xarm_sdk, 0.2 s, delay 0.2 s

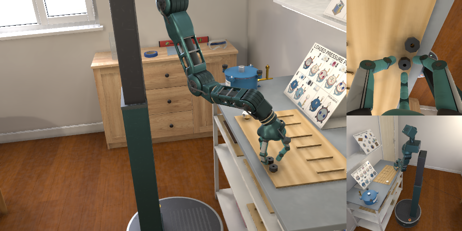R 360 -378 36, 0 0 -100, -95 30 0, 44, tips 0 -30 153, 27 15 153, -26 15 152. Base. Camera -77 -1428 782, 8 89 -45, 99 -12 -8
arm.set_servo_cartesian([360.4, -378.0, 36.3, 179.8, 0.1, -107.4])
arm.set_gripper_position(252)
arm.move_thumb(0.0, -30.2, 152.6)
arm.move_index(26.5, 15.3, 152.7)
arm.move_middle(-25.9, 15.0, 152.3)
base.move(0.0, 0.0, 0.0)

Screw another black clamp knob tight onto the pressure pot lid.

arm.set_servo_cartesian([360.5, -378.4, 26.5, 180.0, 0.0, -107.4])
arm.set_gripper_position(245)
arm.move_thumb(0.0, -28.7, 152.6)
arm.move_index(25.0, 14.2, 152.7)
arm.move_middle(-24.9, 14.5, 152.3)
